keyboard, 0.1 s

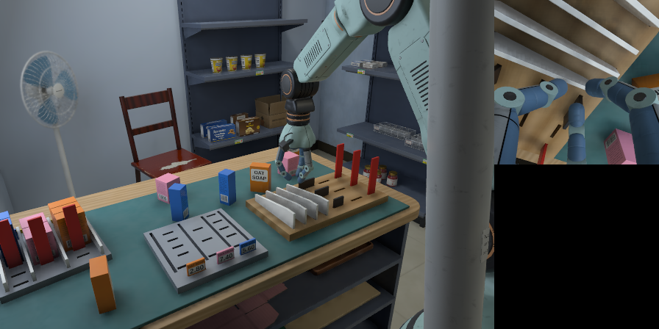R 124 421 891, 0 100 -1, -52 0 85, 22, tips 0 -19 146, 16 10 146, -17 9 146. Base. Camera 1378, -1 40 92, 100 3 0

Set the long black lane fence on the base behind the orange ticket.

> d9 f3 w16
